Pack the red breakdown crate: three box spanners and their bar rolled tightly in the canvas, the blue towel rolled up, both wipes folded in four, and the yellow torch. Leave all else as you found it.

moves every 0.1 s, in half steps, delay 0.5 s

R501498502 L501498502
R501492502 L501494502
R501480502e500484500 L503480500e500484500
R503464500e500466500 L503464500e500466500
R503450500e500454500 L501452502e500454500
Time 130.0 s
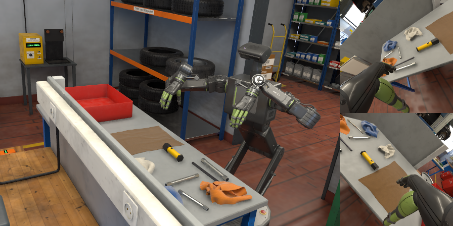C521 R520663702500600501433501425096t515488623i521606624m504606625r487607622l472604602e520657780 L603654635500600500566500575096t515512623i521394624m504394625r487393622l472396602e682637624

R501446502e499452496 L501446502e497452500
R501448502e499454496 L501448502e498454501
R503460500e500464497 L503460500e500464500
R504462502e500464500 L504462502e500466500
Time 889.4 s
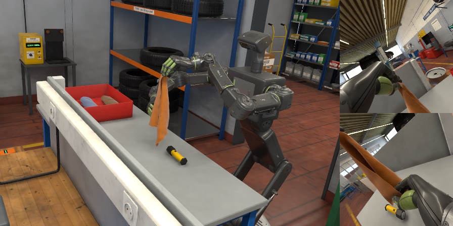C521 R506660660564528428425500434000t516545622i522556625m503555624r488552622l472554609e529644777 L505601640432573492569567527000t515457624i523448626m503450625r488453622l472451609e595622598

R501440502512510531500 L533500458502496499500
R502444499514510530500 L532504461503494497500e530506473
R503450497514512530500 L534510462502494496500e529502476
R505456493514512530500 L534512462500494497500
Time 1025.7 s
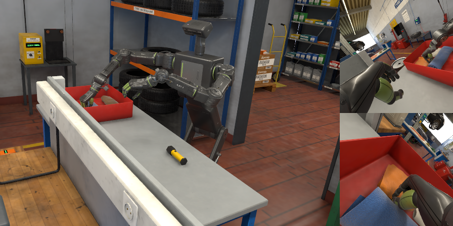C521 R387702749501600501425501433000t514542624i517551626m506545563r490543556l478542551e434624829 L460649690462591517592537509032t515476624i521430625m504430625r487429621l473427609e573639681

R495460504497500505500t500494500i499506500m500499504l500499502e502488509
R492456506495500504500r500500502l500500501e504488515
R490454510495500504500t500494500i499506500l500500501
R488450510495500507500
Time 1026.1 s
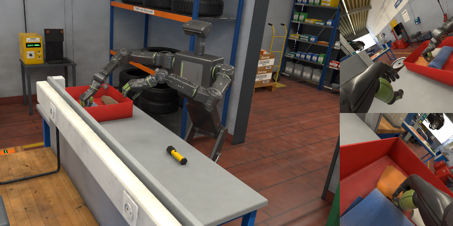C521 R386699749501600501425501433000t514540624i517553625m506544569r490541561l479540554e434623830 L460649690462591517592537509032t515476624i521430625m504430625r487429621l473427609e573639681

R489450512495500507500t500494500i499506500
R489450512495500507500i500504500
R489448512495500507500t500495500i500505500
R489448509495500507500
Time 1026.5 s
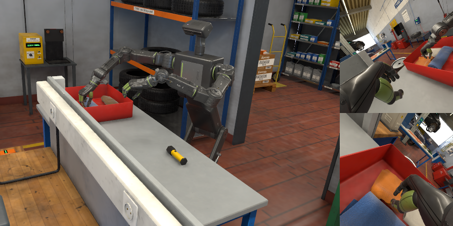C521 R384691750498600498425497433003t515534624i516560625m506544574r490540566l478539559e434620833 L460649690462591517592537509032t515476624i521430625m504430625r487429621l473427609e573639680

R490452510495500507500
R495470507
hold
hold
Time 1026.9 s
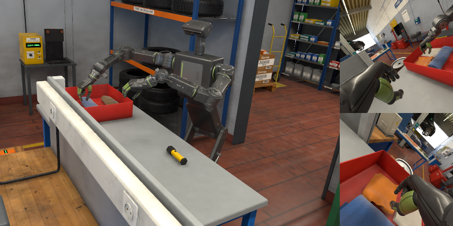C521 R381680752493600494426491434012t515528624i515565625m506544575r490540566l478539559e436619838 L460649690462591517592537509032t515476624i521430625m504430625r487429621l473427609e573639680

hold
Ri500501500
Rt500496501i500506501m500500503r500500501
Rt500485502i500516502m499502519r500499514l501498505
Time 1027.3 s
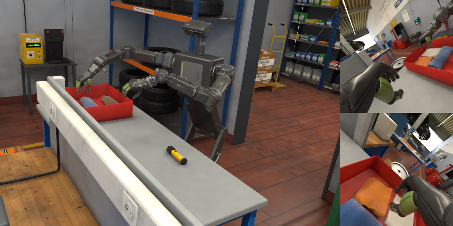C521 R378671754489599491426486434016t514525624i515569625m506544575r490540566l478539559e437619841 L460649690462591517592537509032t515476624i521430625m504430625r487429621l473427609e573639680

Rt500472501i500528501m498522542r498511539l501500526
Rt501468498i502529498m496555545r497545553l497523546
Rt501476497i505520497m498554531r497561542l492558540
Ri506510497m500538510r499552518l492563518
Rm501519501r501529501l496540499
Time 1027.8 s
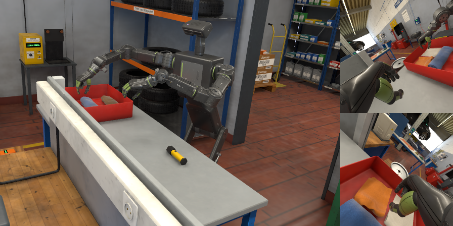C521 R378671754489599491426486434020t514523625i515572626m506543576r490540567l478539559e437619841 L460649690462591517592537509032t515476624i521430625m504430625r487429621l473427609e573639680

Rr501513498l500518493
Ri500501500m500503500r500504499l500505498
R503500500t500505501i500499500m500497499l500503499
R503506500499500498500t500504501r500497499l500498501
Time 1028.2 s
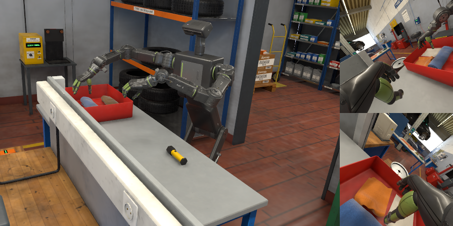C521 R378672754490599491426486434093t515490624i518602625m503594626r487586624l474574610e437619841 L460649690462591517592537509032t515476624i521430625m504430625r487429621l473427609e573639680

R503508500500500497500t500505502i500501500m500501500r500497500
R503508500500500497500t500510502i500497501m500499501r500495500l500496502
R503508500t500504500i500496500m500496500r500496500l500501500
R503508500t500505501i500496501m500497500r500495500l500497502
